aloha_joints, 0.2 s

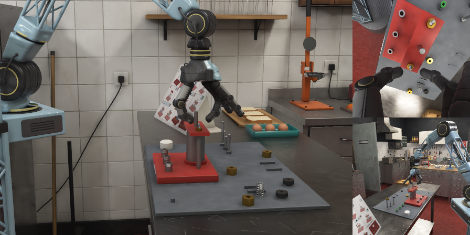R joints 49 25 -10 105 5 51 -48, 406 -529 190, 0 0 -100, 97 -24 0, 40, tips 0 -32 165, 30 125 157, 0 31 169, -30 124 157. Torso joints 528. Base. Camera -505 -1506 465, 63 75 -20, 77 -64 0
[0.850, 0.433, -0.178, 1.825, 0.094, 0.889, -0.834, 0.26, 0.000, -0.032, 0.165, 0.030, 0.125, 0.157, 0.000, 0.031, 0.169, -0.030, 0.124, 0.157, 0.528, 0.000, 0.000, 0.000]

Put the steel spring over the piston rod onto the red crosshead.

[0.850, 0.433, -0.178, 1.825, 0.094, 0.889, -0.834, 0.89, 0.000, -0.086, 0.178, 0.030, 0.124, 0.157, 0.000, 0.084, 0.180, -0.030, 0.124, 0.157, 0.528, 0.000, 0.000, 0.000]
